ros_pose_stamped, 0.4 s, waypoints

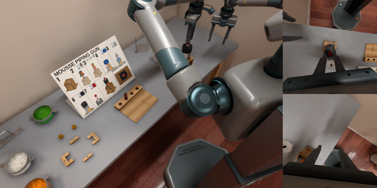R 573 -194 177, 0 0 -100, -64 -77 0, 74. L 573 6 236, 0 0 -100, -68 73 0, 28. Base. Camera -221 516 888, 59 -15 -79, -29 -96 -3
right_pose: {position: {x: 0.5735, y: -0.1941, z: 0.1774}, orientation: {x: 0.940, y: -0.341, z: -0.001, w: 0.000}}
right_gripper: {position: 0.0739}
left_pose: {position: {x: 0.5728, y: 0.0061, z: 0.2361}, orientation: {x: 0.368, y: -0.930, z: -0.001, w: 0.002}}
left_gripper: {position: 0.0281}
base: {forward: 0.0000, left: 0.0000, turn_left: 0.000}

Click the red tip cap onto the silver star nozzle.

right_pose: {position: {x: 0.5737, y: -0.1942, z: 0.1773}, orientation: {x: 0.940, y: -0.341, z: -0.001, w: 0.001}}
left_pose: {position: {x: 0.5730, y: 0.0062, z: 0.2397}, orientation: {x: 0.368, y: -0.930, z: -0.001, w: 0.000}}
base: {forward: -0.0002, left: 0.0001, turn_left: 0.000}
